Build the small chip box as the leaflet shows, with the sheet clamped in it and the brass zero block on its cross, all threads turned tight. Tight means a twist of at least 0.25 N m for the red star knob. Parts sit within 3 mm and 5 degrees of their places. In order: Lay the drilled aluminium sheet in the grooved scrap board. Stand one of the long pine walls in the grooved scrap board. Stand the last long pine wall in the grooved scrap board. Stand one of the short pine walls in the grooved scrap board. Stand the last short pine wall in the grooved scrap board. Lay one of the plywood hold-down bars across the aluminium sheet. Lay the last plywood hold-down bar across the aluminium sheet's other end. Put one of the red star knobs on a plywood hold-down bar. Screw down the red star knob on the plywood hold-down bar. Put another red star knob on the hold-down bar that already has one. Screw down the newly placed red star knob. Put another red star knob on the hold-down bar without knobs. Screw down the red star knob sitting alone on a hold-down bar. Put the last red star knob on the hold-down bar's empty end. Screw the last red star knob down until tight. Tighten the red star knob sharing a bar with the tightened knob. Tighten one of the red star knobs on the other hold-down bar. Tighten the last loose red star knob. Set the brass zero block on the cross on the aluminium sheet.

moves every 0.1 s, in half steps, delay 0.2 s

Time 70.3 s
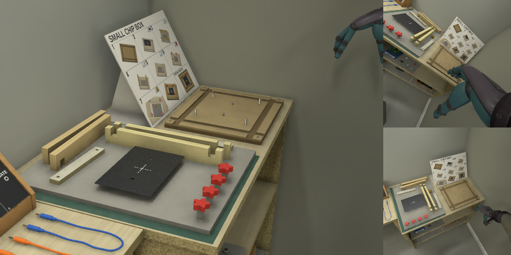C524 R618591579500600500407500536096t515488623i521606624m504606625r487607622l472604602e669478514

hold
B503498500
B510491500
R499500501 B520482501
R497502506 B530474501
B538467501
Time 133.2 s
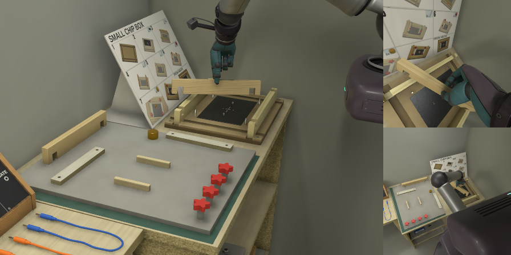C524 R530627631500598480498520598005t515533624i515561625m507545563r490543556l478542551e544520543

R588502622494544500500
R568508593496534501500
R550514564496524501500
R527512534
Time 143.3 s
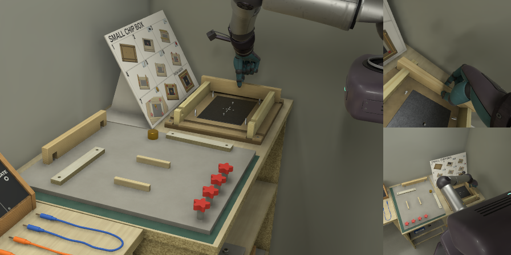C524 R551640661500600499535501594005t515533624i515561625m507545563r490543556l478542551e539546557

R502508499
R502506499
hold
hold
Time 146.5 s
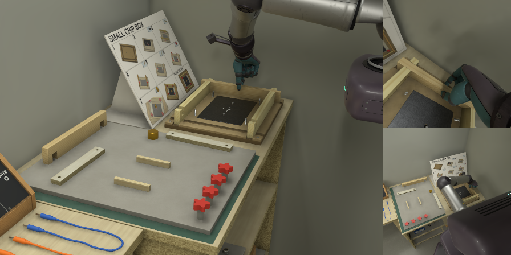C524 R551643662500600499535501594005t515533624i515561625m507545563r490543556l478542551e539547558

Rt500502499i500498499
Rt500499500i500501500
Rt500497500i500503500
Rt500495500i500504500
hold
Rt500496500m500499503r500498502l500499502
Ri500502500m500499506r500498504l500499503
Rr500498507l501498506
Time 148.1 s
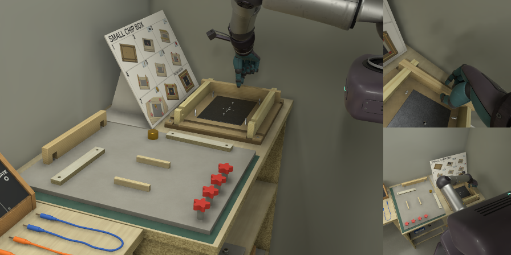C524 R550638660500600499534501594014t515526624i515568625m507542572r490541565l478540558e539543556

R421496364500456500500m500501501r500499501l501499501
R412502363500454500500
R404502368500454500500e513454415
R398502371500454500500
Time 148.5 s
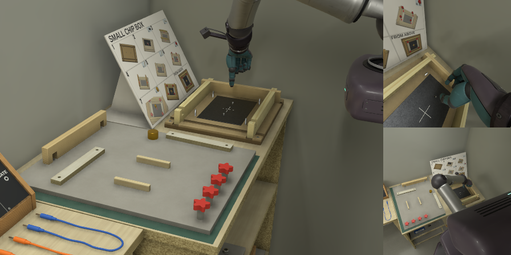C524 R540633642500600500514500599015t515526624i515568625m507543573r490541566l478539559e540529543

R392502377500454500500
R388502381500454500500
R382502388500454500500
R376502390498454501500
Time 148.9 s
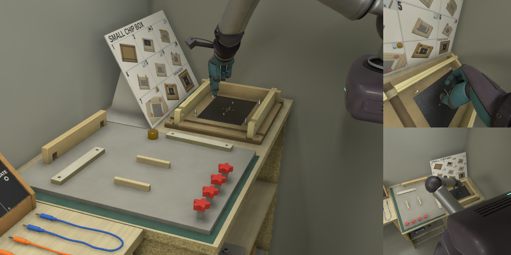C524 R524634621500600500489500599015t515526624i515568625m507544574r490540566l479539560e543522530

R374502396498454501500
R372500401498454501500
R368500407500454500500
R365500410500454500500
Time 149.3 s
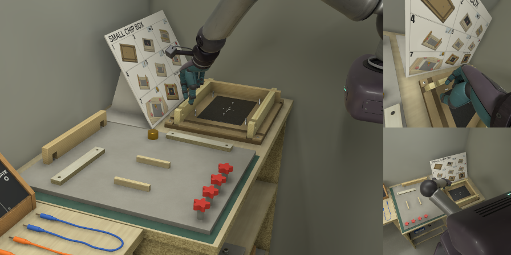C524 R504634603501600500463500593015t515526624i515568625m507544574r490540566l479539560e544522520

R362502413501454502500
R361502418501454502500
R358500421499454503500e483544507
R357500424498454501500e480552515
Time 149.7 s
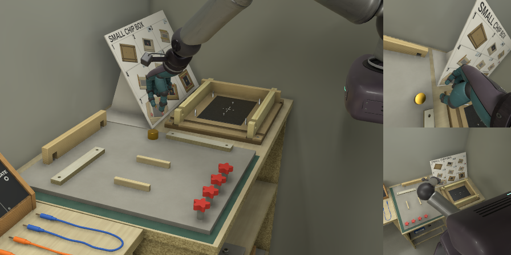C524 R481635588501600500440500580015t515526624i515568625m507544574r490540566l479539560e543526515

R355500429498454501500
R356502433501454502500
R366502440501458502500
R380502447501462502500
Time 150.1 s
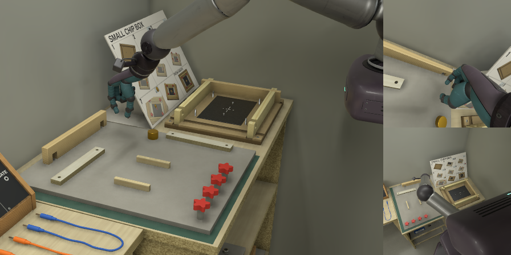C524 R458635575501600500422501562015t515526624i515568625m507544574r490540566l479539560e540533517

R406502458499470503500
R432502471499478503500
R464500485
hold
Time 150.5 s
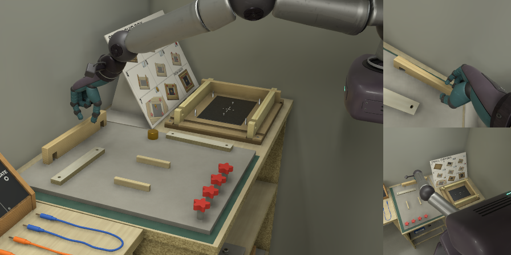C524 R437636566501600501410500544015t515526624i515568625m507544574r490540566l479539560e537546524

R497498499
hold
hold
R503498501500500500500
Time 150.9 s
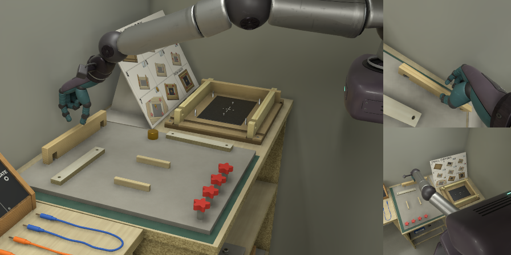C524 R432636564500600500408500539015t515526624i515568625m507544574r490540566l479539560e536550528

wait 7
R504496505
hold
hold
hold
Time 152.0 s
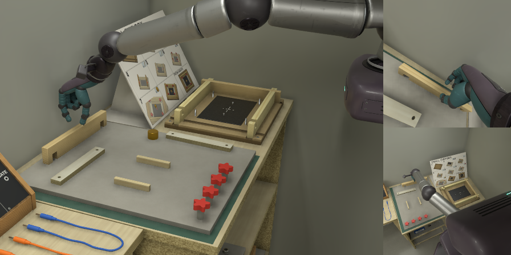C524 R432636564500600500408500539015t515526624i515568625m507544574r490540566l479539560e536551528

hold
R504504505
R505512507
R505520507498500501500
R506524504
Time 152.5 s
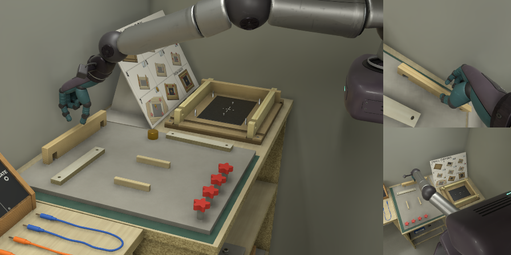C524 R432636564500600500408500539015t515526624i515568625m507544574r490540566l479539560e536551528

R505526502
R504526500t500504500i500496500
R503520501
R503510501t500504500
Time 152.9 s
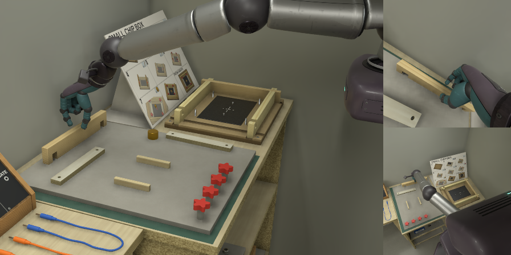C524 R432640565500600500408500539015t515526624i515568625m507544574r490540566l479539560e536553529

Rt500504500i500496500
Ri500496500
Rt500503500i500496500
Rt500501500i500501500
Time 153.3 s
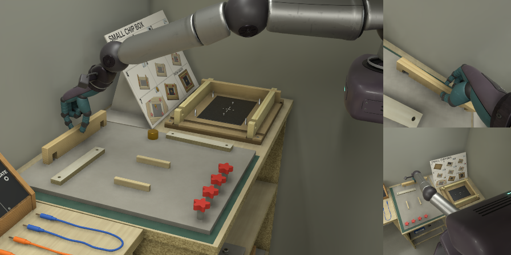C524 R432642565500600500408500539008t515531624i515563625m507544574r490540566l479539560e536555530

Rt500504499i500496499r500500499l500500499
Rt501509497i501491497m500500497r500500497l500500498
Rt501512496i502487496l501500497
R503494501m500500497r500500497
R503476501m500500497r500500497l501501497
R504452500500502500500t501511497m500500497r500500497
R514420498500506500500m500500497r500500497l500500498
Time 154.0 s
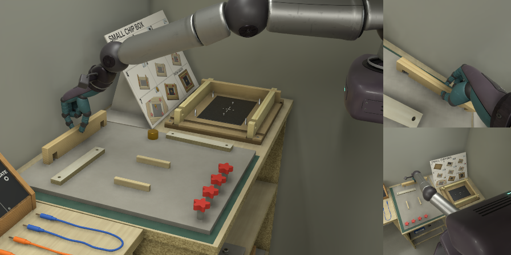C524 R432642565500600500408500539005t515533624i516561625m507544571r490540563l479539557e536555530

R533402495499514498500m500500497r500500497l500500498
R571418495499530496500e522410422
R609450497495546493500m500500497r500501497l500501498e529422402
R637480507494558491500
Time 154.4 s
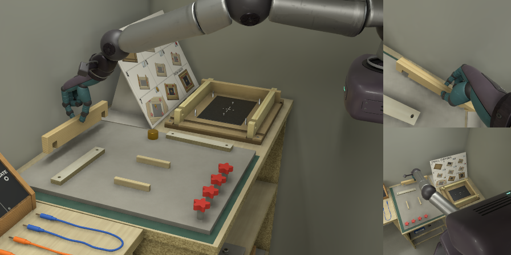C524 R433633565500600500409500541005t515533624i516561625m507544568r490540560l479539554e536546526

R647492523494564491500m500500497l500501498
R651496536493566492500
R650496545493566492500m500501498r499501499l500501499
R648498550491566493500
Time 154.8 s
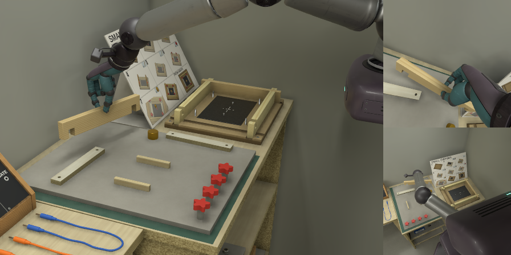C524 R452627564503600496424505565005t515533624i516561625m507544565r491541557l479540552e542534511

R645498556490566491500e518488465
R643498561489566494500r500502499e514492475
R643498565489566494500e508492488
R644500567490566496500
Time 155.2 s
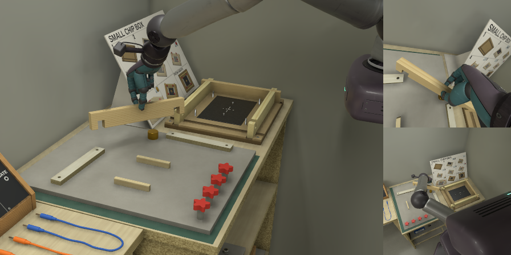C524 R476627572504599490453511587005t515533624i516561625m507545563r490541557l478541551e547529502

R642500570490566497500
R641500572488566498500
R639498573488564498500
R629500569489560500500
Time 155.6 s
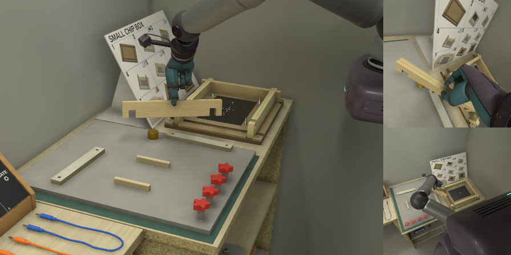C524 R498627582501598482488518598005t515533624i516561625m507545563r490543556l478541551e548526501

R615502561491554499500e488496539
R590510548494542500500e487504533
R563516533496530500500e487510527
R538516519e490510517
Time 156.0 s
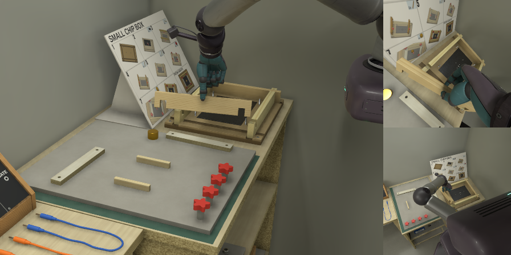C524 R519627593494597477521524595005t515533624i516561625m507545563r490543556l478541551e547524507

Re494508507
R508502503
hold
hold
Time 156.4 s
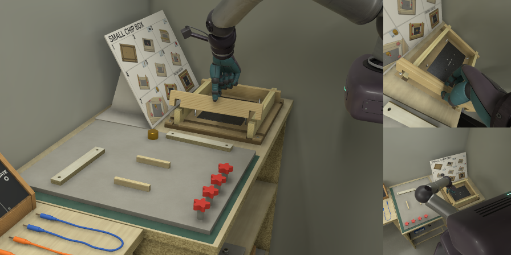C524 R527629597491597476533525591005t515533624i516561625m507545563r490543556l478541551e545525511

hold
hold
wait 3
R501500502
hold
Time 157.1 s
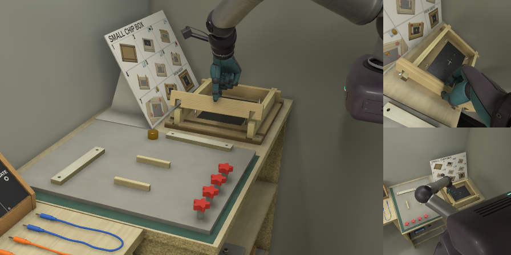C524 R527629597491597476534525591005t515533624i516561625m507545563r490543556l478541551e545525511

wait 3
R505502502501502502500
R507506501501502504500
R510510503
R507512501
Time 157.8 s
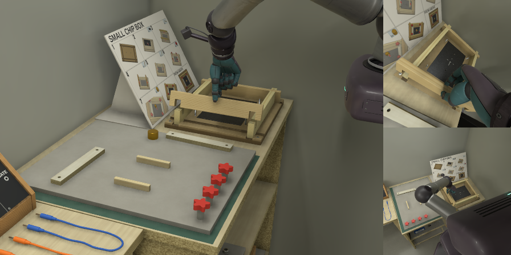C524 R527630597491597476534525591005t515533624i516561625m507545563r490543556l478541551e545525511

R505512502
R503514501
R503514501
R503514501
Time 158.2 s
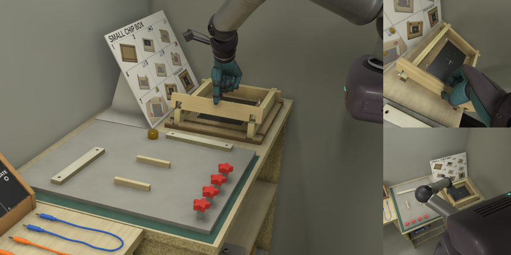C524 R527632597490597477534525591005t515533624i516561625m507545563r490543556l478541551e544526511

R503514501
R503514501
R503514501
R503514501
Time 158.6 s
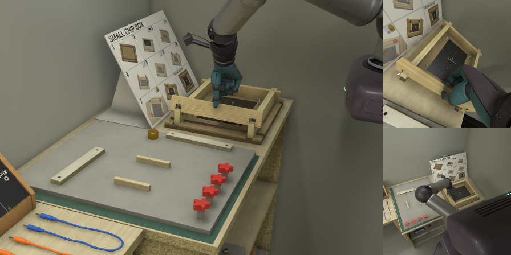C524 R527634597490597477534525591005t515533624i516561625m507545563r490543556l478541551e544527512

R503512501
R503508503
R505504507503500501500
R505502507506500500500
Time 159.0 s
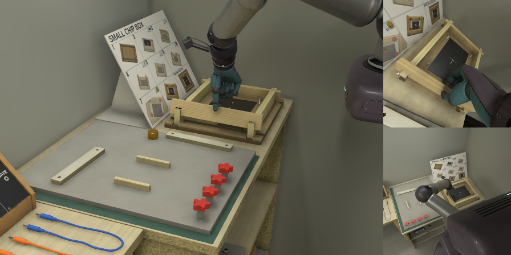C524 R527637597490597477534525591005t515533624i516561625m507545563r490543556l478541551e543528513

R504500505515500494500
R502500499522500491500
R500500494526500490500
R499502492529500491500
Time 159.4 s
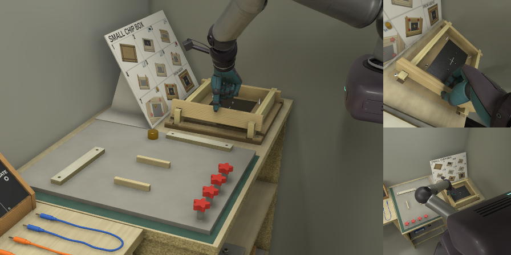C524 R528638598491598481534520592005t515533624i516561625m507545563r490543556l478541551e543530511

R499506492527500491500
R497508493523500493500
R498510494515500494500
R499510496
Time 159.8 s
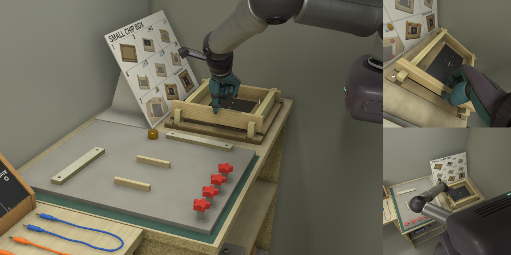C524 R528638597497600496535504594005t515533624i516561625m507545563r490543556l478541551e544541499

R502512499
R502510499
R503510501
R503510501
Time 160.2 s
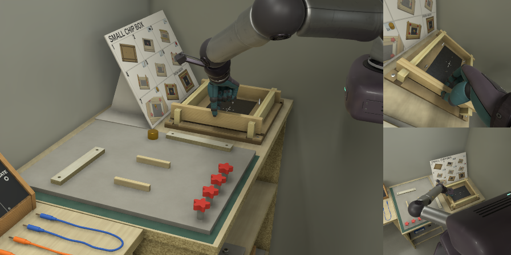C524 R527640597499600501535499594005t515533624i516561625m507545563r490543556l478541551e545547495

R503510501
R503510501
hold
hold
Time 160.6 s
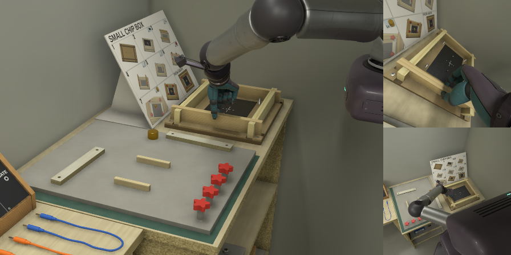C524 R527642597499600501535499594005t515533624i516561625m507545563r490543556l478541551e545548495

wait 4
Rt500506498i501494498
Rt500499500i500499500
Rt500498500i500502500
Rt500496500i500504500
Rt500496500i500504500
R503500501
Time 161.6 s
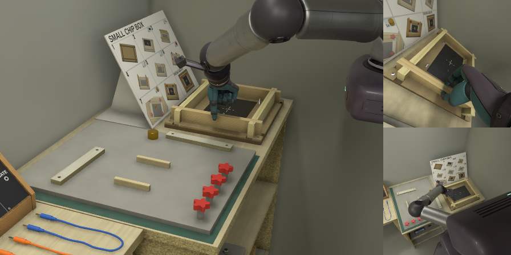C524 R527643597499600501535499594007t515531624i515562625m507545563r490543556l478541551e545549495

Rt500498500i500502500m500499504r500499504l500499502
Rt500498500i500502500m499499506l500498505
Rr500498507
Rm499501505
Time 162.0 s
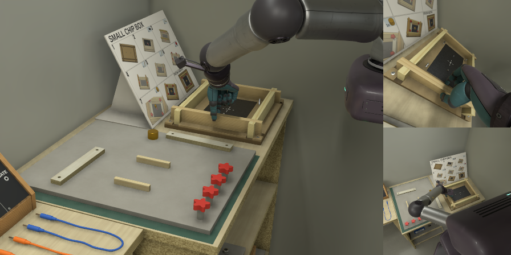C524 R527643597499600501535499594013t515528624i515566625m507545563r490543557l478541552e545549495

R502490499m500501504r500501503l501500502
R501474497r500500502e506492489
R493460481t500494501i499505500m500500502r500500502l501500502
R480454456500502500500m500500502r500499502l500500502
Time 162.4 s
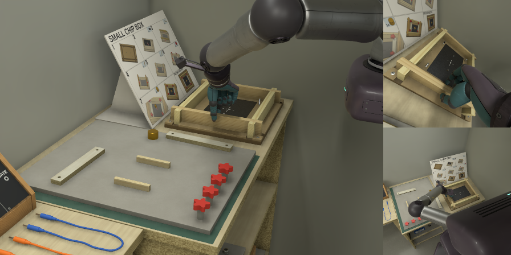C524 R527643597499600501535499594015t515526624i516568625m506544570r490541563l478539556e545549495

R466462425500504500500
R453476398498506501500i500502500r500499501l500500502
R449490389497506499500m500499501
R450502393e541522440
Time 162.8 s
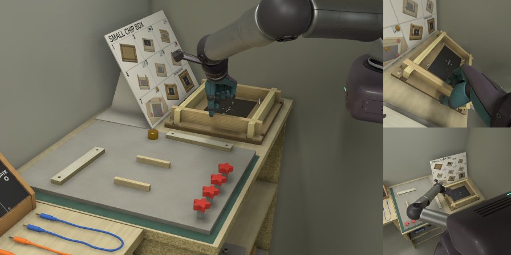C524 R524636591499600501536499593023t515521625i515572625m506545573r490541565l479539559e548547489

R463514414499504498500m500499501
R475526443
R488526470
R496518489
